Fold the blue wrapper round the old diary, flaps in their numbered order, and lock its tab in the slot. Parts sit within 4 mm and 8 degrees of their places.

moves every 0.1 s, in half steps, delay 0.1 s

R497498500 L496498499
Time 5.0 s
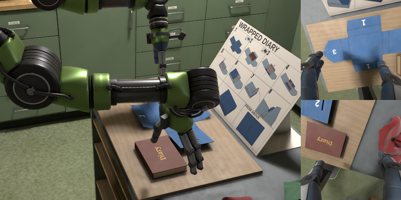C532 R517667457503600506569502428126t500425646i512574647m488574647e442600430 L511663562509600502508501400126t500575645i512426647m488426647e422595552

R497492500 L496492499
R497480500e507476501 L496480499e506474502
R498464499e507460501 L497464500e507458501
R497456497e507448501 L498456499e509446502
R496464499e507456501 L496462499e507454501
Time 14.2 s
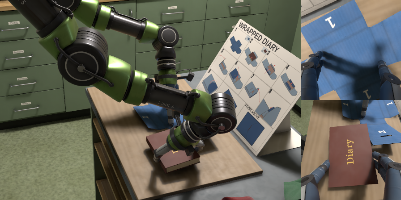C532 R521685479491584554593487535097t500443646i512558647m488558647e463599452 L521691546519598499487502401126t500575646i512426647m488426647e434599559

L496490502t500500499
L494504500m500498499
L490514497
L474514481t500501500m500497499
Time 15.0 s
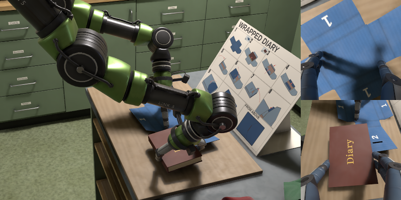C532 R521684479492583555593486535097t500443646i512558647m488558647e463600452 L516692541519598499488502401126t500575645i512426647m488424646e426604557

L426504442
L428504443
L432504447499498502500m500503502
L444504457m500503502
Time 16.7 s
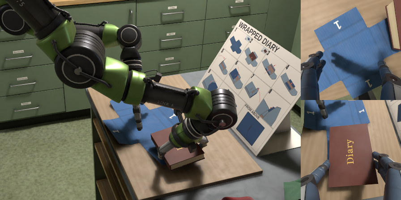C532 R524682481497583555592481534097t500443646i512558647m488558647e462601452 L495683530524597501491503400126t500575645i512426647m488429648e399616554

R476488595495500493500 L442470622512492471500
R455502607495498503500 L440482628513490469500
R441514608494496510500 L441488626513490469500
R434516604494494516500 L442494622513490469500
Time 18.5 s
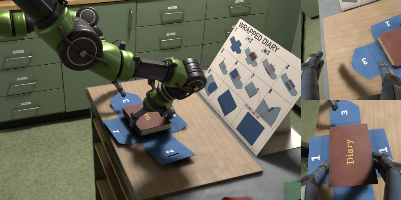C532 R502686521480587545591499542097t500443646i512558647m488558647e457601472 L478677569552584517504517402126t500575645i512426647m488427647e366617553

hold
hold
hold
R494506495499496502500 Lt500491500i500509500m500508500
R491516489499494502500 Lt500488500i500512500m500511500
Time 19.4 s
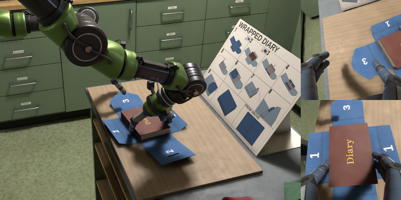C532 R501690520478587543589500545097t500443646i512558647m488558647e460599473 L478677569552584517504517402100t500559645i512443647m488442647e366617553

Lt500488500i500512500m500511500
Lt500488500i500512500m500512500
Lt500488500i500512500m500512500
Lt500488500i500512500m500512500
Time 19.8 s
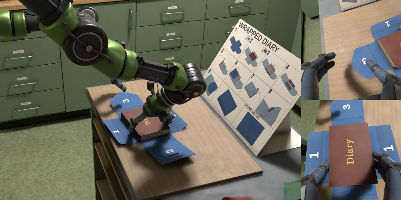C532 R501690520478587543589500545097t500443646i512558647m488558647e460598473 L478677569552584517504517402071t500544646i512457647m488455647e366617553

Lt500497500i500502500m500502500
Lt500488498i500510499m500510499
L498500499t500499500i500501500m500501500
Lt500488498i500510499m500510499
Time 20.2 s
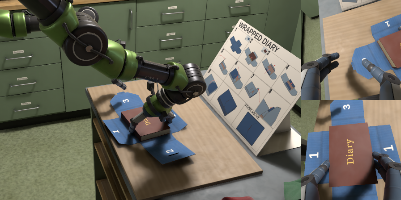C532 R501690520478587544589500545097t500443646i512558647m488558647e460598473 L478677569552584517504517402050t500533645i512466646m488465646e366617553

Lt500502500i500500501m500501500
Li500499500
Lt500505501
hold
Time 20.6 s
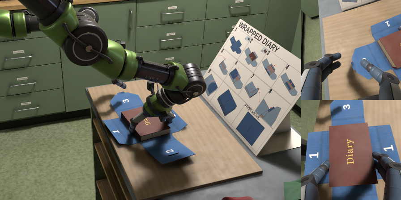C532 R501690520478587544589500545097t500443646i512558647m488558647e460598473 L478677569552584517504517402048t500533645i512468647m488468646e366617553

L500498500
Rt500516501i500487501m500487501
Rt500499500i500500501m500500501
Rt500498500i500501500m500501500
Rt500497500i500502500m500502500
Rt500497500i500503500m500503500
Rt500492500i500507500m500507500
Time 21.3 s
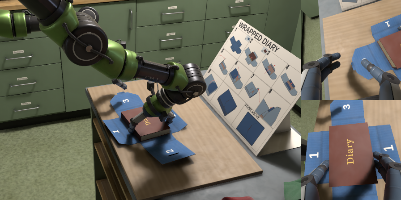C532 R501690519478587543589500545103t500440646i512560647m488560647e460598473 L479677569552584517504517402050t500534645i512467646m488467646e366617553

Rm500508500
Ri500502500
Rm500500499
Rm500498500
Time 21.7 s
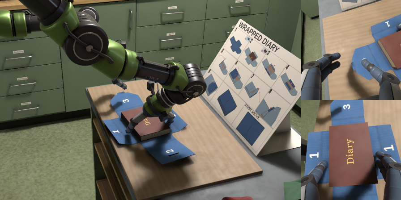C532 R501690519478587543589500545117t500432646i512566647m488567647e460598473 L479677569552584517504517402050t500534645i512467646m488467646e366617553

hold
Ri500500499
R503486500506502500500
R512466505514502499500
R520454507521504497500i500501500
R525456508521506494500
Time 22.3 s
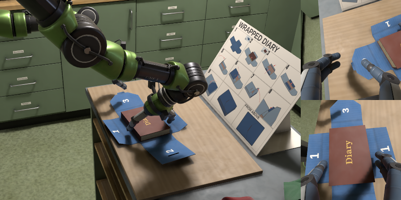C532 R502687520479586547590498544117t500432646i512566646m488567647e459599472 L479677569552584517504517402050t500534645i512467646m488467646e366617553

R519470506515506495500
hold
hold
hold
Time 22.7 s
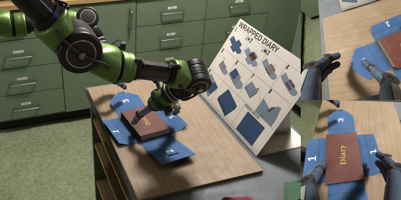C532 R506682521482582555591492541117t500432646i512567647m488567647e457601469 L478677569552584517504517402050t500534645i512467646m488467646e366617553

hold
R496482499503506490500t500508500i500492500m500492500
R493466496507514480500t500512500i500488500m500488500
R482458487507526477500t500511500i500488500m500489500 L497498497
R471462478504536483500t500511500i500488500m500489500
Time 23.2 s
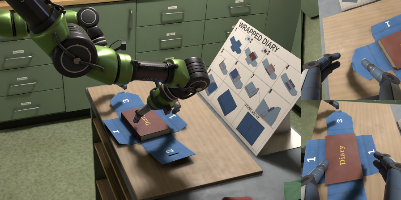C532 R506680521488582556591487539103t500439646i512560647m488560647e452605467 L479677569552584516504517402050t500534645i512467646m488467646e366617553

R464474471501540496500t500511500i500488500m500489500
R462488467499540507500t500511500i500488500m500489500
R464496469497538513500t500511500i500488500m500489500
R465500467494536513500t500511500i500488500m500488500
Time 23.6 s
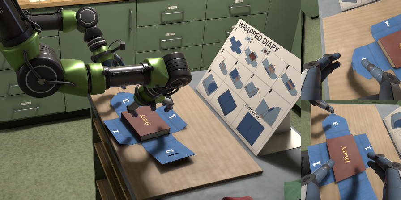C532 R501675517505582558597481518076t500453646i512545647m488547647e435613460 L478677569553583517504517402050t500534645i512467646m488467646e366617553

R464502469496538507500t500512500i500488500m500488500
R462502467496540502500t500507500i500499500m500493500
R459500468497544497500t500508498i500494499m500494499
R459498468497546495500t500503500i500496500m500497500
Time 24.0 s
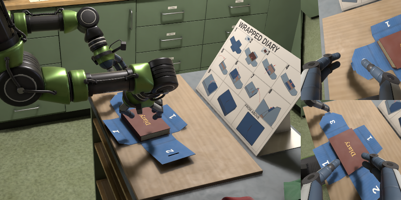C532 R496676512513584553599487497051t500466646i512533647m488534647e424616455 L479677569552584517504517402050t500534645i512467646m488467646e366617553

R461500469497546495500t500508498i500494499m500494499
R462502470497546495500t500518495i500487497m500486497
R462502470498546496500t500503500i500498500m500497500
R461502469500546494500t500494502i500502501m500503501
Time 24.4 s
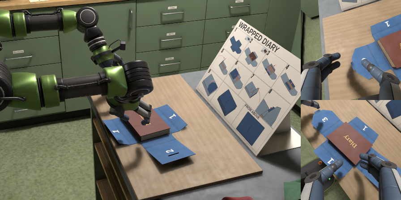C532 R490676507528584546594484471033t500476643i512526645m488526646e408618450 L478677569552584517504517402050t500534645i512467646m488467646e366617553

R462500467498546493500 L501500496
R461500469498546493500i500503501 L508498488
R461500469497546495500 L524498466
R462502470497546495500 L542498442
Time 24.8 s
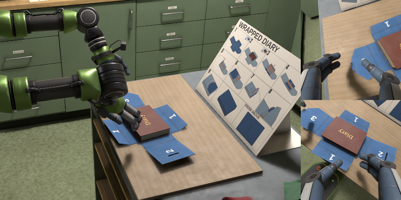C532 R484676501542584535582481447040t500471645i512528646m488529646e393617445 L479677568552584517504517402050t500534645i512467646m488467646e366617553

R464506471497544495500 L558498421
R465514473497544495500 L566498411
R470528482498534496500 L568500408
R480544493500524497500 L564506413
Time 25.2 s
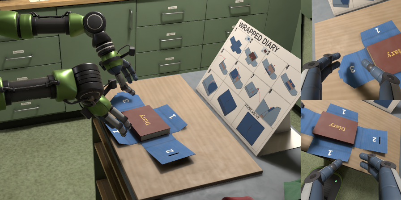C532 R478677496552583520565477427041t500470645i512529647m488529646e382614439 L488677557552584517504518402050t500534645i512467646m488467646e372618556

R489552504500512497500 L545524436
R496550507 L524542463
R499542507 L507546485
R499532504 L501536496
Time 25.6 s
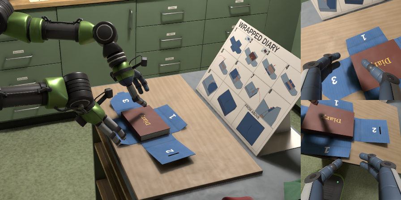C532 R476685495555582514556476421041t500470645i512529647m488529646e380613436 L496680545552584517504518402050t500534645i512467646m488467646e381618556

L498520499
R497508500
L496508502
Lt500502501
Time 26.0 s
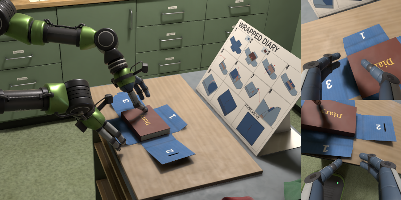C532 R476689496555582514556476421041t500470645i512529647m488529646e382614437 L497684544553583516504517401049t500533645i512467646m488467646e382618556

hold
hold
Lt500503501
hold
R499500502
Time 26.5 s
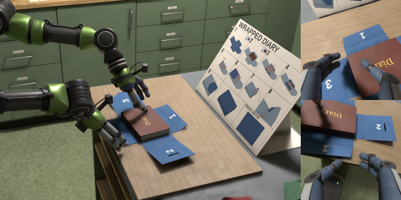C532 R476689496555582514556476421041t500470645i512529647m488529646e382614437 L497684544553583516504516401049t500533645i512467646m488467646e382618556

Lt500504501
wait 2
R506500502
R510502506 Lt500504501
R515504507
R516502509500502500500 Lt500505501
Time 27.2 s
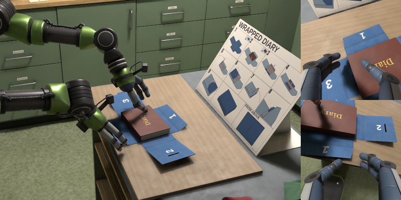C532 R477690497555582514556476421041t500470645i512529647m488529646e383614437 L497684544553583516504516401049t500533645i512467646m488467646e382618556

R519490509t500499500
R522478511
R531464516500500500500
R538458520
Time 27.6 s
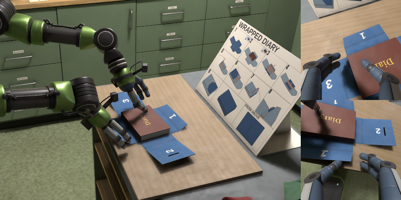C532 R480688498555582514556476421042t500470645i512529647m488529646e385615438 L497684544553583516504516401049t500533645i512467646m488467646e382618556

R547454525 Lt500505501
R553458527
R559466530
R560478531t500500501 Lt500506501
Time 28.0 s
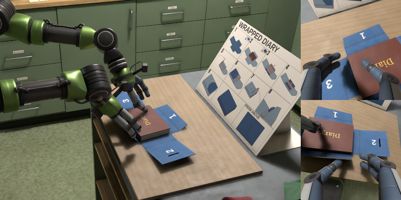C532 R488681502555582514556476421042t500470645i512529647m488529646e390616441 L497684544553583516504516401049t500533645i512467646m488467646e382618556

R555494529
R546508526
R530520518
R516524509
